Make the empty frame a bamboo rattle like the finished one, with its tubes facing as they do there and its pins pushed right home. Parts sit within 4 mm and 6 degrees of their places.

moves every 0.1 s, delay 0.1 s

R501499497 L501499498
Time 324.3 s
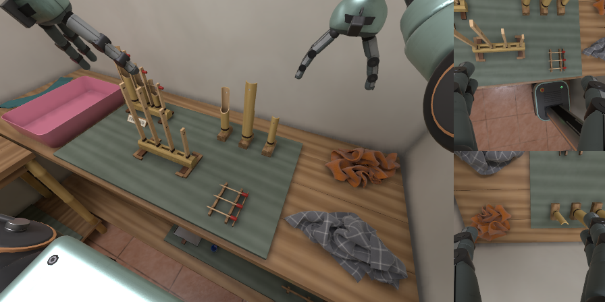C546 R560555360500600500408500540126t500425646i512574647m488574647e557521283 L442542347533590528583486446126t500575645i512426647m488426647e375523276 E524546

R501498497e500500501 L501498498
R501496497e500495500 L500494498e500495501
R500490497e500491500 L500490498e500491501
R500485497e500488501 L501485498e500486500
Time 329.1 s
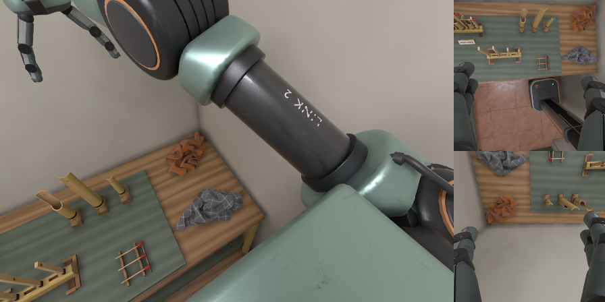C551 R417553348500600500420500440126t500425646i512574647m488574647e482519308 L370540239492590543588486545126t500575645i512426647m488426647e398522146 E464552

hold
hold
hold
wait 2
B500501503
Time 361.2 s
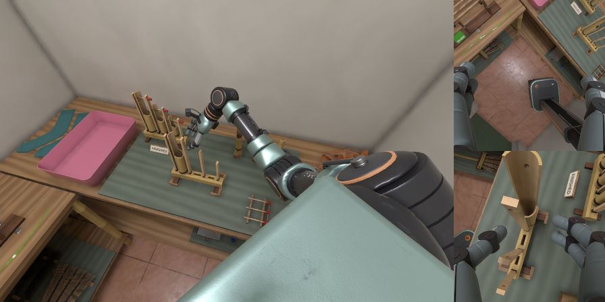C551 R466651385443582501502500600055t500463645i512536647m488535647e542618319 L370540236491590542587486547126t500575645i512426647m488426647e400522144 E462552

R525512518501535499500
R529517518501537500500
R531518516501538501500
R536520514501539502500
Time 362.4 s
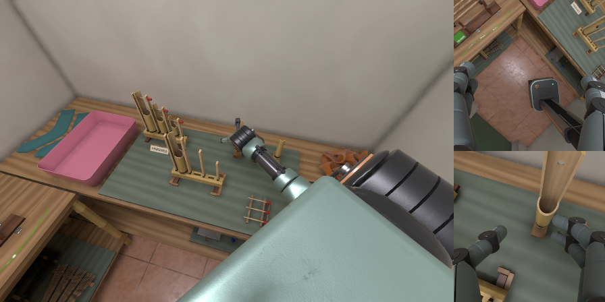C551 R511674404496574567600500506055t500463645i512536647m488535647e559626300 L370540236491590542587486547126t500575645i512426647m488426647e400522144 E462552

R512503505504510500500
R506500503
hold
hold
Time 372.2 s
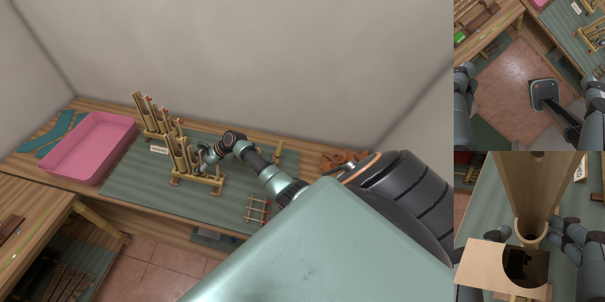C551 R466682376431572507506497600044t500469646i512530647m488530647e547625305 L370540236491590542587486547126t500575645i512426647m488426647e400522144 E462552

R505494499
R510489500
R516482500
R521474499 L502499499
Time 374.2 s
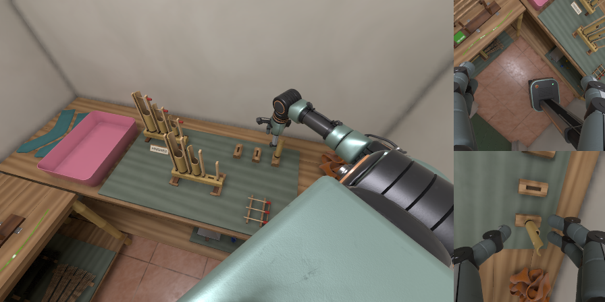C551 R553664400502598519511481598045t500468646i512530647m488530647e589599319 L370540236491590543587486547126t500575645i512426647m488426647e399522144 E462552

R531505507492514500500
R520503503495508501500
R508501500498503500500
hold
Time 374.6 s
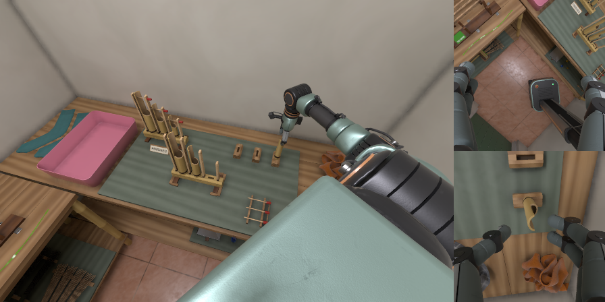C551 R562666401503599510525490596045t500468646i512530647m488530647e587598321 L370540236491590542587486547126t500575645i512426647m488426647e399522144 E462552

R500499498
hold
R501500500t500504500i500496500m500496500
R501503502497501501500t500505500i500495500m500495500
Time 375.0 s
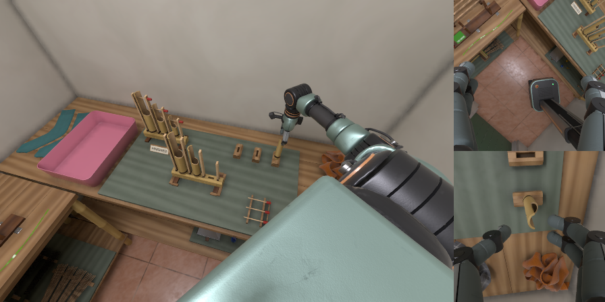C551 R562666401504599510525490596044t500469646i512530647m488530647e587598321 L370540236491590542587486547126t500575645i512426647m488426647e399522144 E462552

R501507502495501502500t500505500i500495500m500495500
R500512503494501503500t500505500i500495500m500495500
R501516502494501503500t500505500i500495500m500495500
R500516501t500503499i500497499m500498499
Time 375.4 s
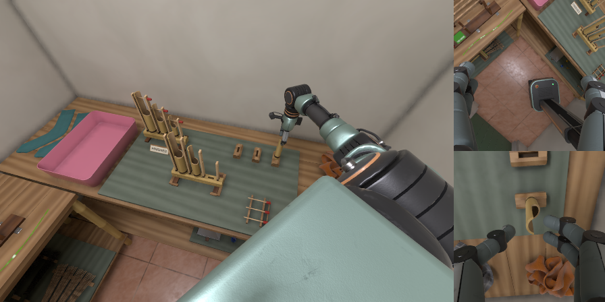C551 R562671403500600501527499596031t500475646i512523647m488523647e579601325 L370540236491590542587486547126t500575645i512426647m488426647e399522144 E462552

R500514499499500500500t500502500i500498500m500498500
R500507498t500503499i500498499m500498499
Rt500501500i500499500m500499500
Rt500502500i500498500m500498500
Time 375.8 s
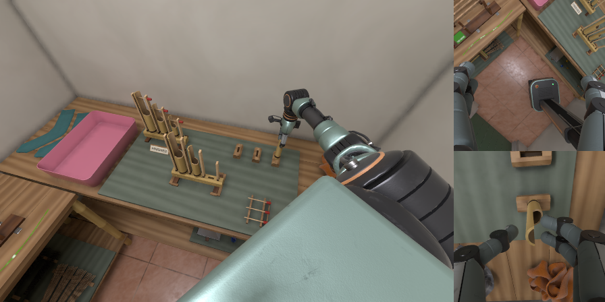C551 R562675402500600500527500596026t500478645i512521646m488521646e577602325 L370540236491590542587486547126t500575645i512426647m488426647e399522144 E462552

Rt500499501i500501501m500501501
Rt500502500i500498500m500499500
Rt500499500i500501500m500500501
hold
Ri500501500
R500499499
Rm500500499
hold
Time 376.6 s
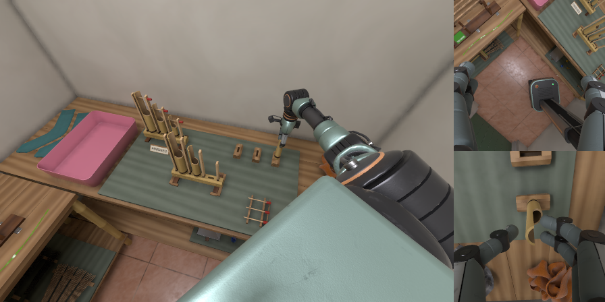C551 R562675403500600500527500596026t500478645i512521646m488521646e577602325 L370540236491590542587486547126t500575645i512426647m488426647e399522144 E462552

hold
Rt500504500i500495500m500495500
Rm500496500
Rt500504500m500496500
Rt500504500i500495500m500495500
Rt500504500i500495500
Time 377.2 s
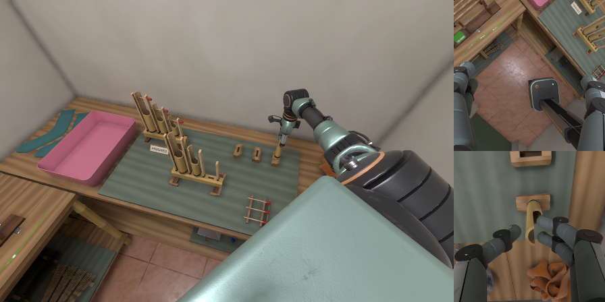C551 R562675403500600500527500596017t500482645i512516646m488516646e577602325 L370540236491590542587486547126t500575645i512426647m488426647e399522144 E462552

Rt500504500i500495500m500496500
Rt500504500i500495500m500495500
Rt500504500i500495500m500495500
Rt500504500i500495500m500495500
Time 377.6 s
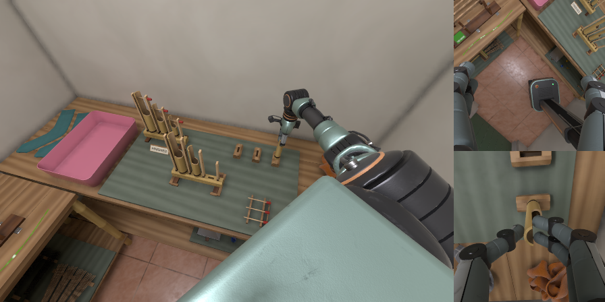C551 R562675403500600500527500596008t500486645i512511647m488512647e577602325 L370540236491590542587486547126t500575645i512426647m488426647e399522144 E462552

Rt500502499i500498499m500499499
Rt500506497i500496498m500496498
Rt500511495i500493496m500493496
R500496500t500512495i500492496m500492496
R500490499i500491496
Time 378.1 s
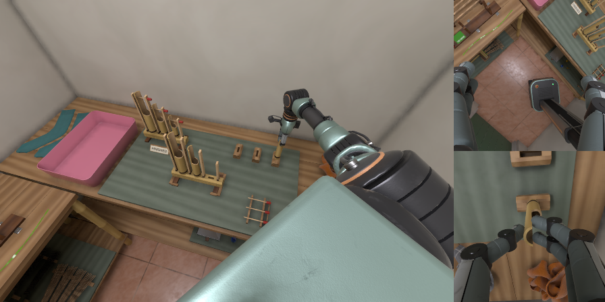C551 R562675403500600500527500596006t500487645i512510646m488510646e577602325 L370540236491590542587486547126t500575645i512426647m488426647e399522144 E462552

R501483499m500492497
R502479498500499500500
R501482499500494500500
R502491499500486500500
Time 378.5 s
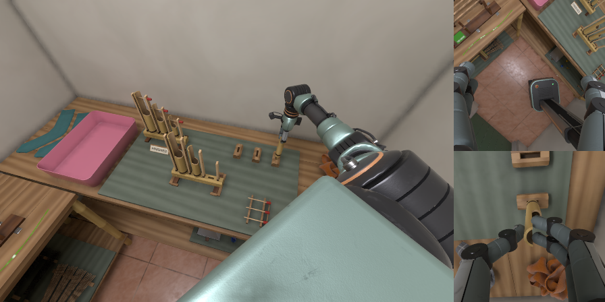C551 R562668403500600501526499597005t500488645i512510646m488510646e580600325 L370540236491590542587486547126t500575645i512426647m488426647e399522144 E462552

R501497499500478500500
R502499500500471500500
R503499500500465500500
R504499500500460501500
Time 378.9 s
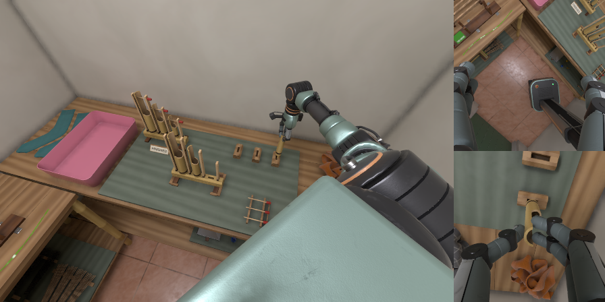C551 R563667403500600501491499600005t500488645i512510646m488510646e581599325 L370540236491590542587486547126t500575645i512426647m488426647e399522144 E462552

R504499500500457500500
R503499500500455500500
R502500501500456500500
R502500501500456500500
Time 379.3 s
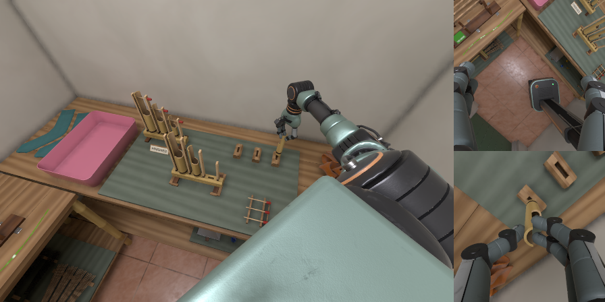C551 R564667403499600500434500576005t500488645i512510646m488510646e580599326 L370540236491590542587486547126t500575645i512426647m488426647e399522144 E462552

R501499502500455500500
R501499502500455500500
R501499501501456500500
R500500501501455500500
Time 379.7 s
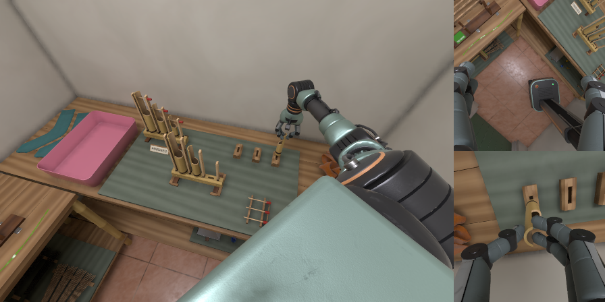C551 R564668404500600500402500521005t500488645i512510646m488510646e579599327 L370540236491590542587486547126t500575645i512426647m488426647e399522144 E462552

R500500501500455500500
R500500501500455500500
R499499501500456500500
R499499500500456500500
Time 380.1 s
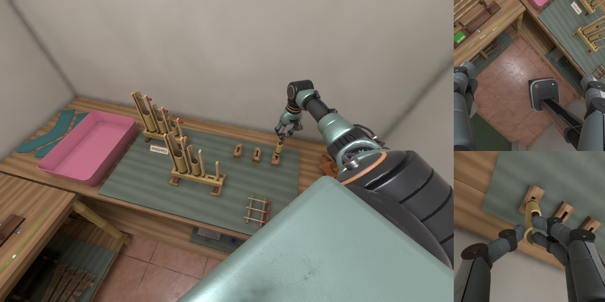C551 R564668405500600500410500457005t500488645i512510646m488510646e578599328 L370540236491590542587486547126t500575645i512426647m488426647e399522144 E462552

R499500500500458500500
R499500500500461500500
R499499500501467500500
R500499499501474500500
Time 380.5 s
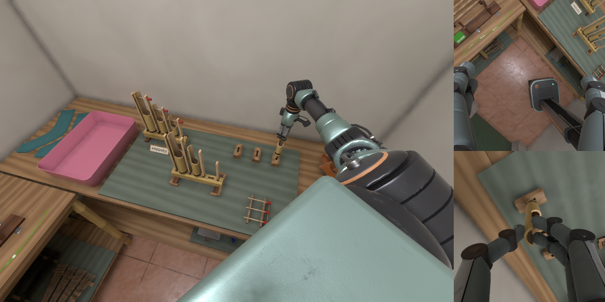C551 R564668406500600499449499414005t500488645i512510646m488510646e577599328 L370540236491590542587486547126t500575645i512426647m488426647e399522144 E462552

R500499499500481500500
R500499499500488500500
R500499499500493500500
hold
